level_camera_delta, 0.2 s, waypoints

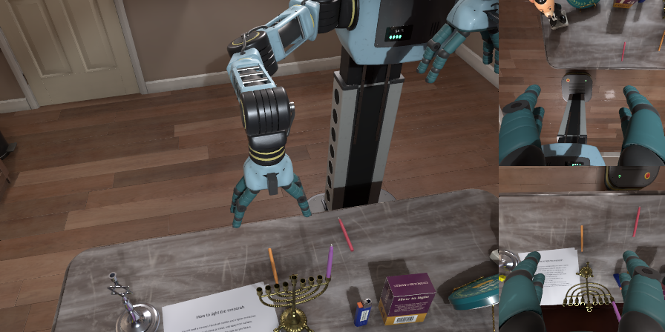R 0 559 507, 0 100 1, 99 0 14, 112, tips 19 -66 131, 19 66 131, -19 66 131, -19 -66 131. L 372 386 688, 0 100 0, -99 0 -14, 112, tips 19 66 131, 19 -66 131, -19 -66 131, -19 66 131. Camera 1609, -5 66 75, 100 7 0

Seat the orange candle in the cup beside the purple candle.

R501500500499500500500t500500500i500500500m500500500r500500500 L500500500
